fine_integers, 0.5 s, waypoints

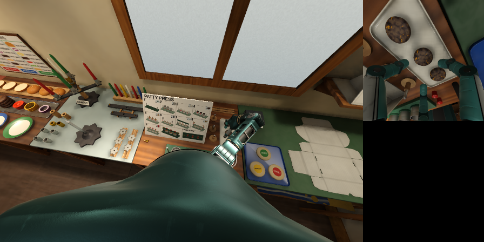R 498 -247 53, -10 7 -99, -91 -41 6, 72, tips 0 -44 152, 38 22 152, -38 22 152. Base. Camera 97 11 797, 50 9 -86, 17 -99 0
49775,-24653,5331,-26235,17090,1922,7172,0,-4443,15214,3816,2203,15244,-3809,2199,15195,0,0,0

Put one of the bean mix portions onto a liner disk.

49959,-24713,2287,-26234,17087,1923,7202,0,-4466,15217,3804,2239,15179,-3860,2171,15200,-2,0,0
